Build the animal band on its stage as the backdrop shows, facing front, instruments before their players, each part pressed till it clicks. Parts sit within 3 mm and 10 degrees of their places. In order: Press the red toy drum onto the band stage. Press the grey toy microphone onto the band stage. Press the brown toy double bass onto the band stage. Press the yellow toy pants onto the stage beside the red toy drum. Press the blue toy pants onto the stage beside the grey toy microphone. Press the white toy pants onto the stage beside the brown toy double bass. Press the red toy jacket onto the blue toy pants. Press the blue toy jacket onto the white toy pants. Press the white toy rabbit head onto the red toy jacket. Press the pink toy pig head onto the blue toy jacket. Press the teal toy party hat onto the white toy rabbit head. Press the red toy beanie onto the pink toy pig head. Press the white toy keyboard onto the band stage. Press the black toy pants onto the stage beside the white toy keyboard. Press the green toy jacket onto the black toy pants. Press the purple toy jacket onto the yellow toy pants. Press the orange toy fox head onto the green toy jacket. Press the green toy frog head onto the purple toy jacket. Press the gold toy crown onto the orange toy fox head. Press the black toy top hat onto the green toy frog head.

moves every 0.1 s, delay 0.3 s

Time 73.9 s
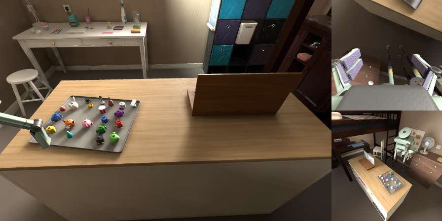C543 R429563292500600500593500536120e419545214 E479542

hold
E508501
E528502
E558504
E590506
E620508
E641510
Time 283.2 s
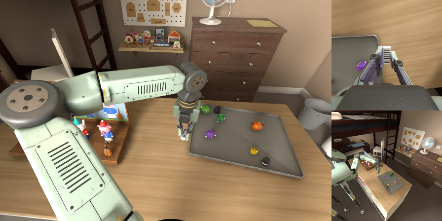C542 R520620354500600500405500530017e441552309 E505542

hold
hold
hold
hold
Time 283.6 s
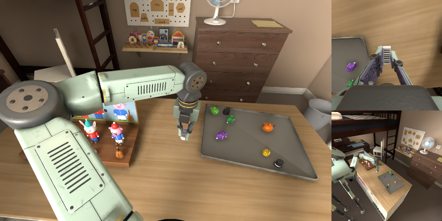C542 R520620354501600500405500530017e441552309 E505542

hold
hold
R493495499500503500500
R484489499500507500500
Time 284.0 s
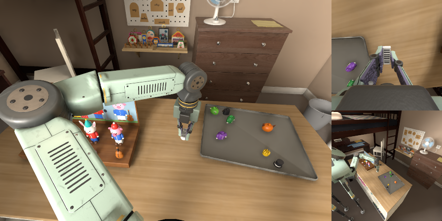C542 R520620354500600500405500530017e441552309 E505542

R468483497500511500500
R455479496500515500500
R444475495500517500500
R437472495499517500500
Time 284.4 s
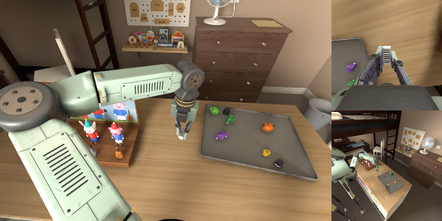C542 R516617353500600501406500535017e439551307 E505542

R433469495499518501500
R432466495500518501500
R432466494500518501500
R432468494499518501500
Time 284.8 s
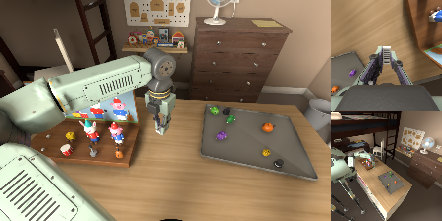C542 R494607352501600501417501556017e427552290 E505542

R431473494499518501500e494491467
R432478495500518501500e496491470
R433485495500518501500e497494475
R432494495500518501500e498495478
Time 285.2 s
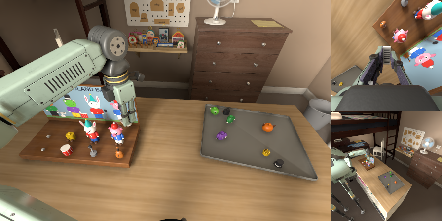C542 R465593349501600500435500576017e420553273 E505542

R432506495500517501500e496504483
R433516495500517501500e497504485
R431530495500518501500e496508487
R433540495500518502500e494518492
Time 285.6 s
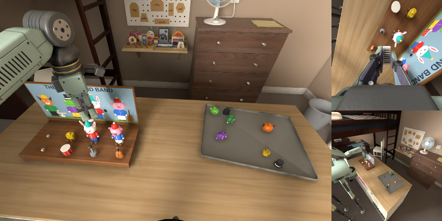C542 R439586347501600500454501589017e418550262 E505542

R435547495500518502500e493526496
R438550495500518501500
R448548496501516501500
R462541498501514501500
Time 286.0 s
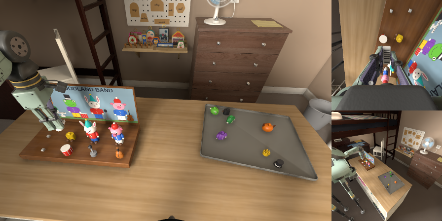C542 R407597344501600500482501598017e416555257 E505542

R479528500500509502500
R492516501
R498507501500501501500
hold
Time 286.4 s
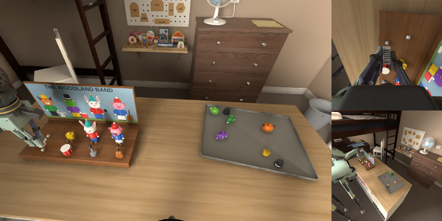C542 R385617342501600500506500600017e414566257 E505542

R500501501
hold
hold
hold
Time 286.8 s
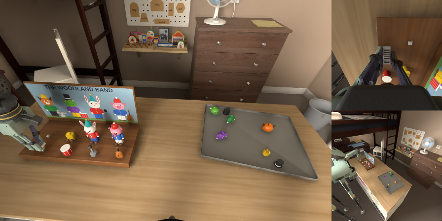C542 R383621342500600500509500600017e413568258 E505542

R500503500
R500507500
R500509500
R500508500
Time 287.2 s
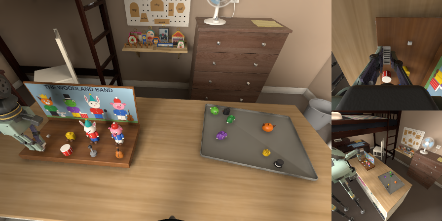C542 R383621342500600500509500600017e413568258 E505542

R500508500
R500508500
R500509500
R500508500
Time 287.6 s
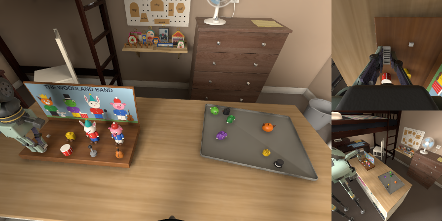C542 R383624342500600500509500600017e413570258 E505542

R500504500
R500499500
R500498500
hold
hold
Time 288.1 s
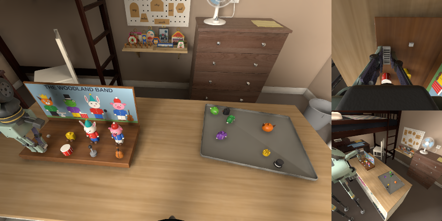C542 R382624342500600500509500600017e413570258 E505542

R500500500500500500500
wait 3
R500500500500500500510
R500500500500500500506
hold
hold
R501495500500500500509
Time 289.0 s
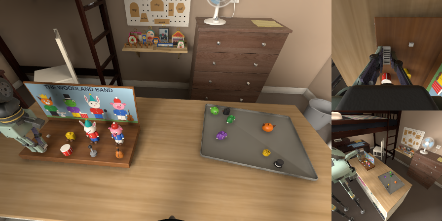C542 R383624342500600500509500600017e413570258 E505542

R502483500
R507472500
R518465499500499500500
R532464499500499500506
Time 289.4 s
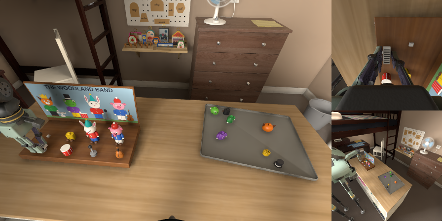C542 R383623342500600500509500600025e413570258 E505542

R547462499499499500500
R559462501499498500500
R565464502
R568469504500498499500
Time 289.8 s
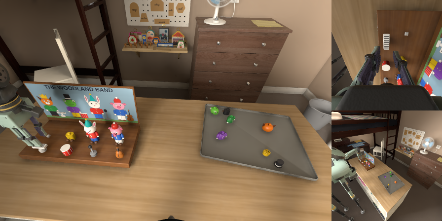C542 R390610342500600500508500600035e414562256 E505542

R567476505500498499500
R568482508
R566489509500498499500
R567494511
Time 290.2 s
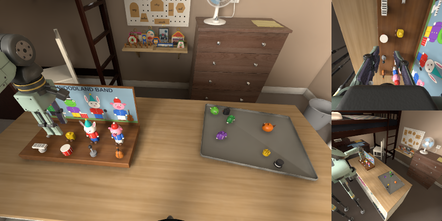C542 R416595343499600500506500600038e416553255 E505542

R569498513500498499500
R567500515
R567502517500498499500
R566504518e516495544
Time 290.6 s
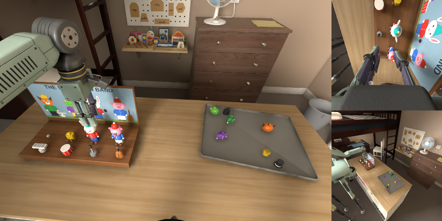C542 R442589346499600500503500600038e419547262 E505542

R566507519500499499500e518504550
R564512520500498499500e521506550
R563518522500498499500e526503549
R564522524e530506550
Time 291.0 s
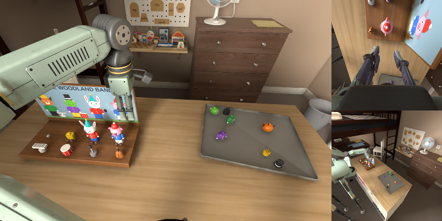C542 R474590353499600500501500600038e425543279 E505542

R562526525501498499500e531520552
R562529525e536523551
R562530527500498499500
R561528528
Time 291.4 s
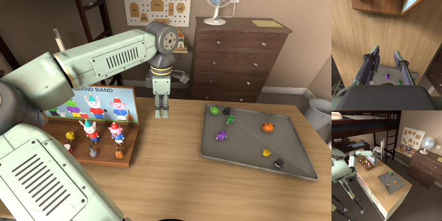C542 R501597362499600499498501600038e437545301 E505542

R561526530501498500500
R560523531
R560520532501499499500
R558518533501498499500
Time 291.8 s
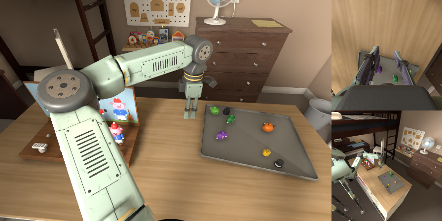C542 R528608373500600499495501600038e455552321 E505542

R559516535
R556513534502499500500e568511513
R549510531502498500500e565509507
R539507526
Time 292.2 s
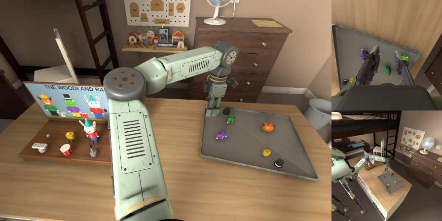C542 R551616385500600498493502600038e481558334 E505542

R525505518
R513503511
hold
R500500502
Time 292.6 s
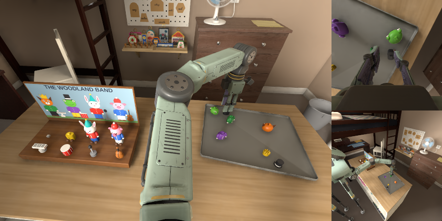C542 R575622399499600499490501600038e509563338 E505542

hold
R500500501
hold
R500500500500499500500
